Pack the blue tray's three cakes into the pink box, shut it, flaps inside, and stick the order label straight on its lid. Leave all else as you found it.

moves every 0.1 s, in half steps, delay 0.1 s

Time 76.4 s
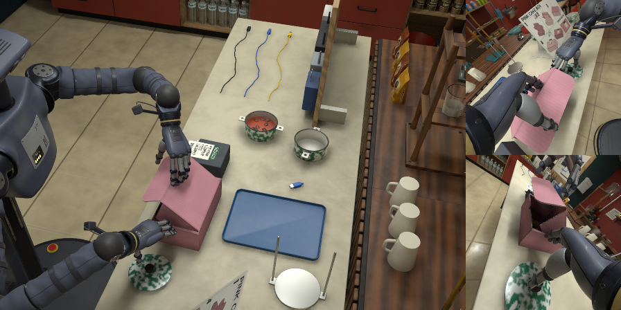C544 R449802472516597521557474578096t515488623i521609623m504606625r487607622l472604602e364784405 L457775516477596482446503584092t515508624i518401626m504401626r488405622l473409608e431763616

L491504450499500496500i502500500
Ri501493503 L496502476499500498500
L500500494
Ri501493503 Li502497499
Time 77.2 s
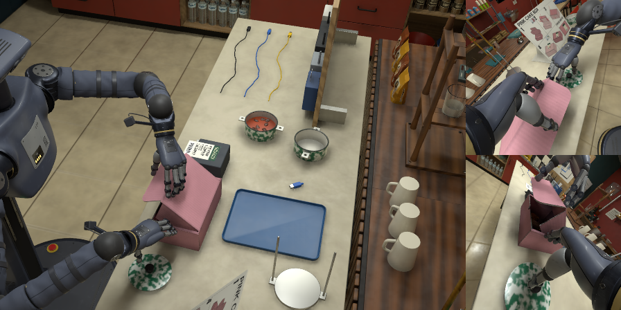C544 R450802472516597521558474577096t515488623i521607624m504606625r487607622l472604602e364784405 L455776507480596481446505584091t515508624i520402626m504401626r488405622l473409608e433763608

R509492513498502501500 Li501496497
R507506512498502501500i499502500 L498500499i501495497
R501518502i499505498 Li501495497
R497526497i499507498 Li500496498
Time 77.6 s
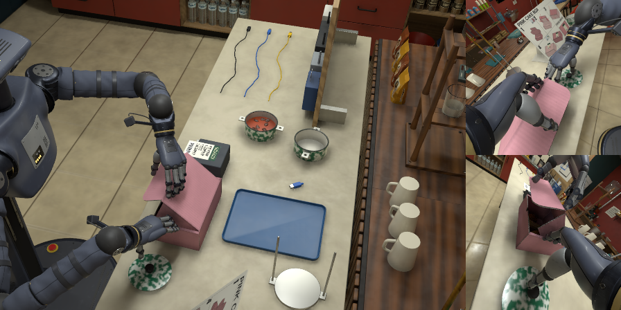C544 R451800474515597520559475577096t515488623i522600626m504607625r487607622l472604602e367784407 L455776507480596481446505584093t515508624i521398624m504401626r488405622l473409608e433763608

R499524498i500506498 L502502501i499501501
Ri500506498m500495502 L504502501500500500500i499504502m500500499
Ri500506498m500493503
Rm500491503 Li499503502
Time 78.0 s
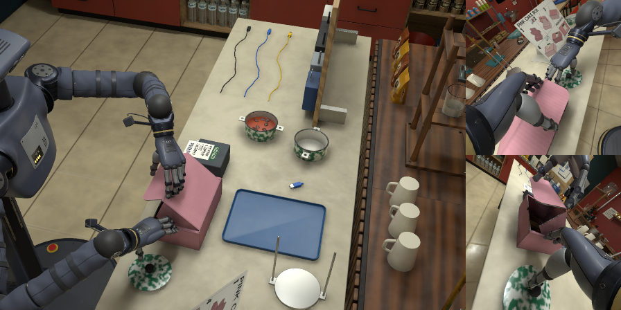C544 R451802474517596521559473576096t515488623i521604625m504612623r487607622l472604602e365785406 L454776507480596481446506584094t515508624i521397624m504401626r488405622l473409608e433763608

Rm500489503 Li499503501
R501518502m500488503 L505504504501502498500i500504501
Rm500487503 L514510510498508493500i500504501
R501520502i501504499m500486503 L520514518493514488500
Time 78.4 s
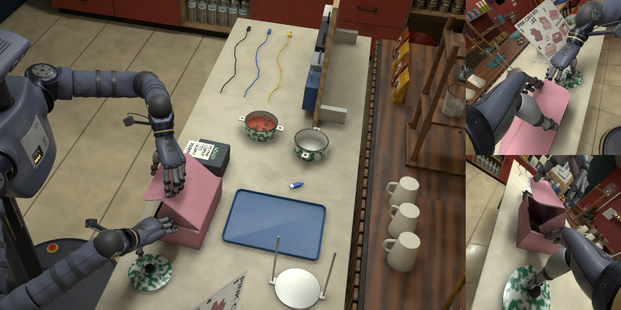C544 R451801474518596521559472576096t515488623i520606624m504612624r487607622l472604602e365785406 L455776507481596481446506584092t515508624i520400626m504401625r488405622l473409608e433763608

Rm500485503 L518514517488520484500e489520526
Rm500484503 L515512513486524482500i500499499
Rm500484503 L514512508487524480500i500498499
Rm500483503 L514514508484524481500i500498498
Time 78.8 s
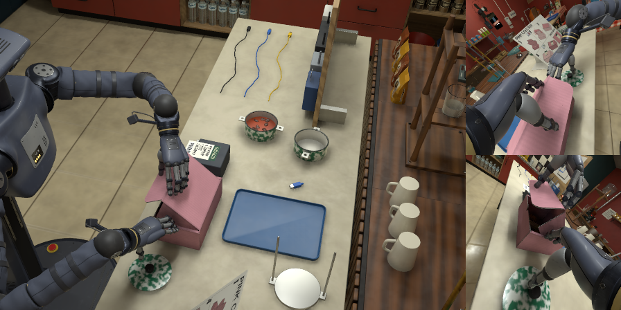C544 R451801474518596522559472576096t515488623i521607624m504611624r487607622l472604602e365785406 L458778510491596474463521590091t516508624i521402627m504401625r488405622l473409608e431767613

L514514508484526483500t498499501i500497498
Rm500482504 L517514507483528485500i500496497
Ri501502499m500481504 L519514507481528484500i500494496
Rm500480503 L515516506482524483500t496500500i501495497
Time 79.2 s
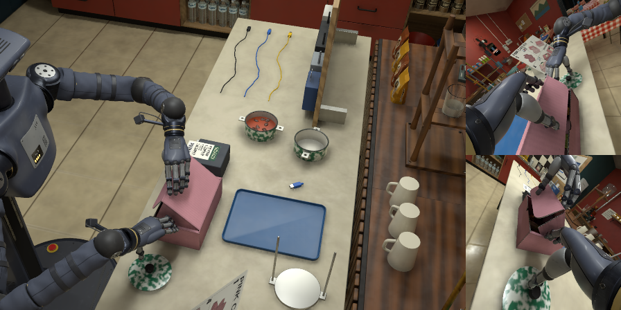C544 R451801474518596522559472576096t515488623i521607624m504610624r487607622l472604602e365785406 L461780511497593463485536592091t518506625i520400625m504401625r488405622l473409608e428774616

L504524507487514478500t495501500i500498500
Ri501501499m501480503 L492532506490506475500t494502499i500502502
Ri501500500m501480503 L486536504491502473500i500505502
R499524496i501497501m501480503 L486534504492500475500t494502499i500506502
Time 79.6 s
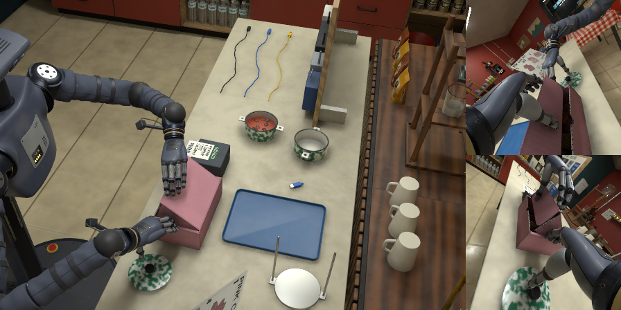C544 R451801475519596522559471576096t515488623i521606623m503609625r487607622l472604602e365785406 L460784512509589454500546589093t517506625i520396624m504401625r488405622l473409608e424781619

Ri501495502m501479503 L493522502496500484500t494502499
Ri500494502 Lt494502499i501506502
Ri500493503m501478503 Lt494502499
R499524498i499493502 Li502507503
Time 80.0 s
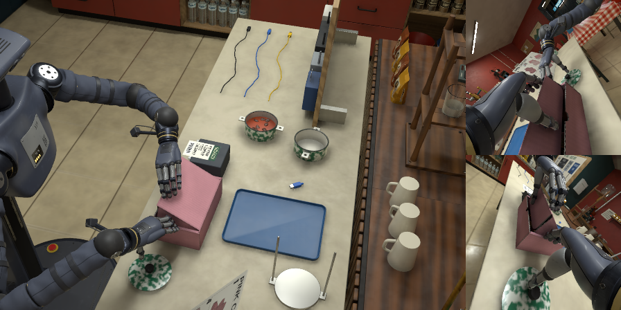C544 R451801475519596522559471576096t515488623i522604624m504608625r487607622l472604602e365785406 L458787512518586452504548587093t516507625i520397625m504401625r488405622l473409608e420786622

Rm501478503 L504504501504498501500t494502499
L500508500509490507500i501507502
R497522495 L492512498516482511500t494501499i501507502
R496510493i500494501m501479502 L488518499522480512500i500508502e514474502
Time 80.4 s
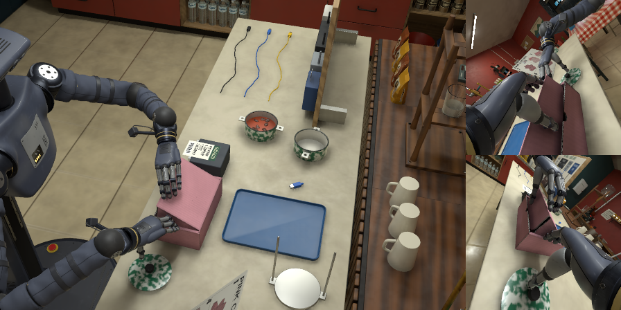C544 R451801475519596522559471576096t515488623i521601625m504607626r487607622l472604602e365785406 L457788513517588456498545589094t514509624i521398626m504401625r488405622l473409608e420785623

R496494491 L487522501522482512500
R495480482i500497501 L487528501520488510500t502499500
R493466473i500502500m500507499 L485532500517494507500t505499501
R490464468i500508498m499517498 L491532504512500503500
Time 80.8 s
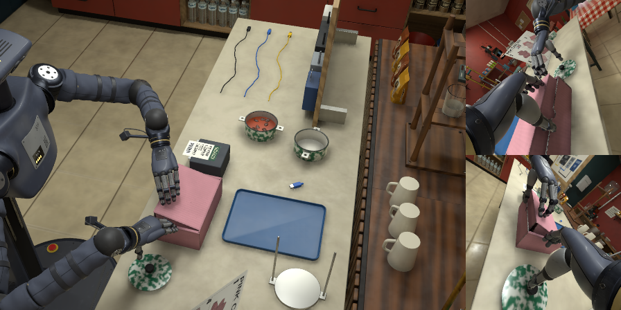C544 R450798472515597520559475576089t515488623i521597626m505587627r487607622l472604602e366783406 L454794513514595471484531594091t511508624i521403627m504401625r488405622l473409608e423781622

R490472470i500508498m499517498 L495530503506506500500i499502500
R495484482 L497530503504508499500
R499496496 L499528502i500501500
L499518502502502501500
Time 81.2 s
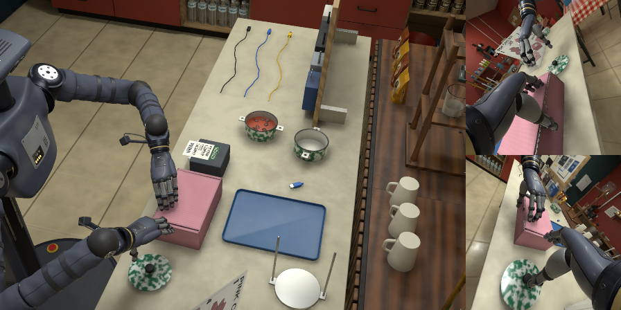C544 R449793467515597519559476577096t515488623i521606624m504605626r487607622l472604602e363779403 L453800514513596475487527596091t515508624i520402626m504401625r488405622l473409608e422782622

Rm500501500
Li501501500m500501501
hold
R500496500t500505501i500496501m500495500r500495500l500496502 L500500500t500496500i501504500m500506501r500504500l499505501
R500480500t500512501i500489501m500488500r500488500l501491505 L500486500t500489500i501511500m500512500r500511500l499512501
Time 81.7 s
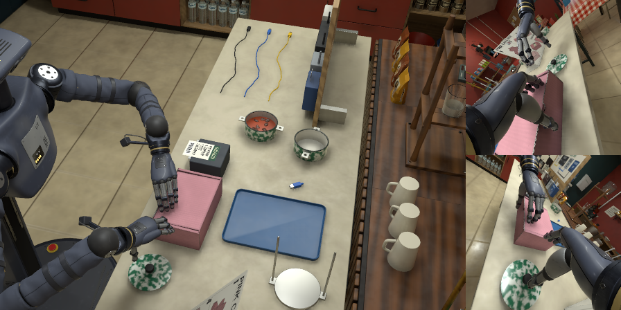C544 R449793467515597519559476577096t515488623i521605624m504606626r487607622l472604602e364779403 L453801514513596475488527596092t515507624i521401626m503400625r488405622l473409608e422783622

R500462500t500514501i500486501r500489500l500490505 L499464502t500489500i500511500r500511500l500511500
R500454500t500513500i500489500m500489500r500489500l500489504 L500440500t500490500i500510500m500511500r500511500l500507499
R500458500t500512500i500489500m500488500r500489500l500490502 L500430500t500490500i500510500m500512500r500512500l500501499
R500476500t500513500i500489500m500488500r500489500l500489501 L499440498t500490500i500510500m500512500r500511500l500504500
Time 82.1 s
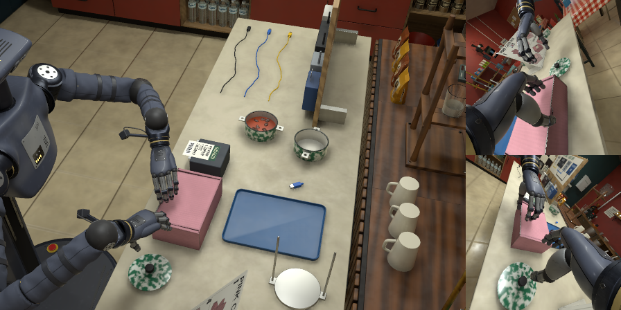C544 R449785467515597519559476577071t515504624i521590626m504592626r488592622l472590609e366777403 L453792514513596475488526596065t515494625i521414626m504414626r488419622l473422609e424780621

Rt500513500i500489500m500488500r500488500l500488500 L499456498t500491500i500511500m500512500r500505500l500504500
Rt500511500i500489500m500488500r500488500l500495500 L500478500t500490500i500505500m500506500r500503500
Rt500503500i500498500m500498500r500493500l500497500 Lt500492500i500506500m500504500
Rt501514498i500492499m500496499r500494500l500497500 Lt501497499i500504499m500503499
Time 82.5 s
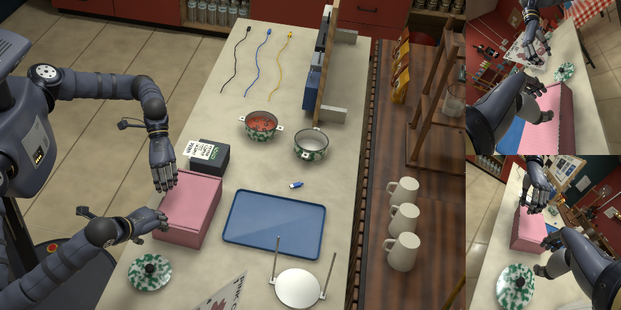C544 R449783467515597519559476577042t515519624i521575626m504576626r488577622l472578609e367777403 L453784514513596476488526596041t515482625i521425626m504427626r488427622l473426609e426775620

Rt500499500i500498500m500499500r500497500 Lt501495499i500506499
Rt501510498i500491499m500494499 Lt500498500i500501500m501500500
Rt500496501i500501500m500497500 Lm500499500 B498500500
Ri500501500 B489500500
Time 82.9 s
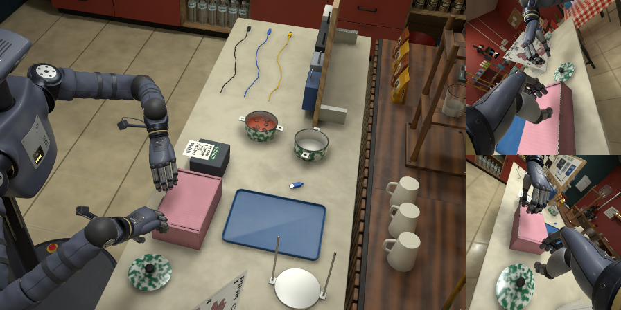C544 R449783467515597519559476577030t516526623i521569625m504573625r488573622l472575609e367777403 L453784514513596475488526596033t515477624i521430625m504429625r488428622l473426609e426775620

Rt499495501 B475500500
B466500500
B467500500
B479500500
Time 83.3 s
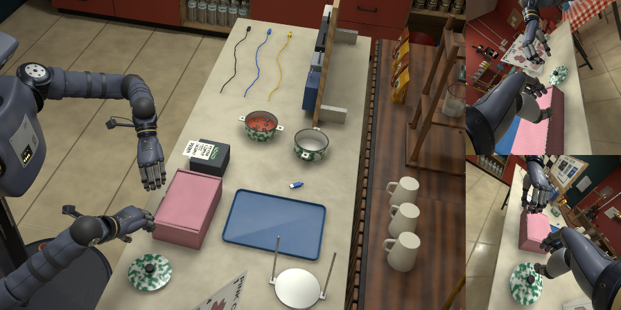C544 R440783468514597519559476577036t515522624i521572625m504572625r488573622l472575609e358777404 L444784515512596476488526596033t515477625i521429626m504428625r488428622l473426609e417775621

hold
hold
hold
hold
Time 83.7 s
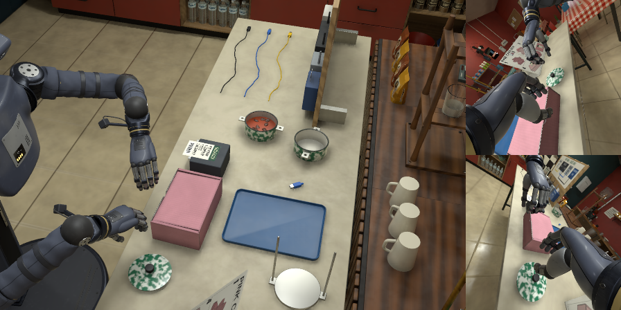C544 R435783468514597519560476577036t515521624i521572625m504572625r488573622l472575609e353777405 L439785516512596476488526596033t515477625i521429626m504428625r488428622l473426609e412775621

hold
hold
hold
R524500503502494501500 L508506523493488496500
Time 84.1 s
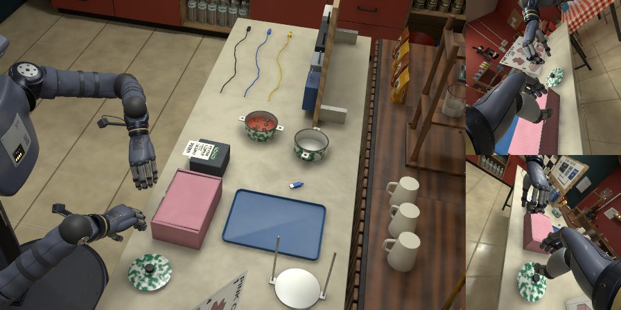C544 R434783468515597519559476577036t515521624i521572625m504572625r488573622l472575609e353777405 L438784516513596475488526596033t515477625i521429626m504428625r488428622l473426609e412775621

R546496505506486502500 L511510551482476489500
R576494511509476505500 L519516574476466483500
R598494513511470505500 L523522587472460480500
R606496513511470505500 L524522586472460480500
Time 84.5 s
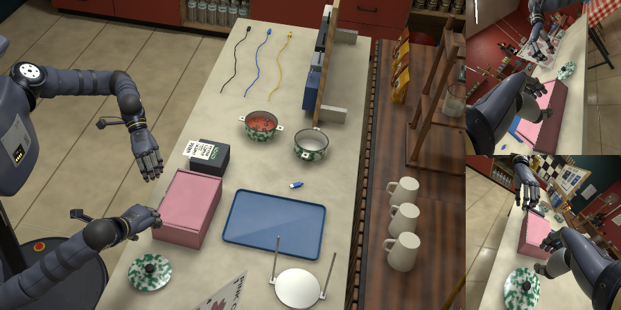C544 R447782470509596526549473583036t515521624i521572625m504572625r488573622l472575609e364780411 L442786527528590467472541587033t515477625i521429626m504428625r488428622l473426609e404780633

R601498511511472505500 L521520581472462480500
R580496510510476503500 L521520583472460480500
R560496508506482502500 L522522585470458479500
R534498503502490501500 L522524585470458479500
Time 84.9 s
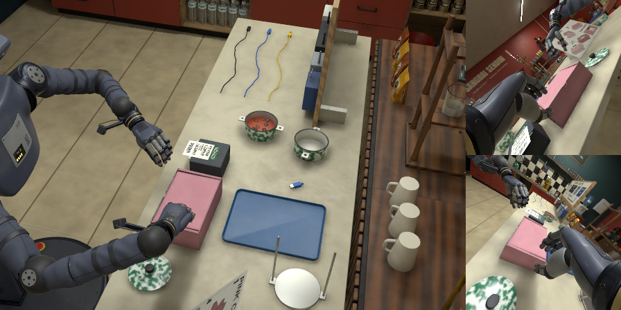C544 R466781472499594535532467589036t515521624i521572625m504572625r488573622l472575609e388775428 L448790546552576461457563565033t515477625i521429626m504428625r488428622l473426609e382790649

L524524586471458477500
L524524584471456477500
R499500498 L526526584470454479500
L525524575474460482500
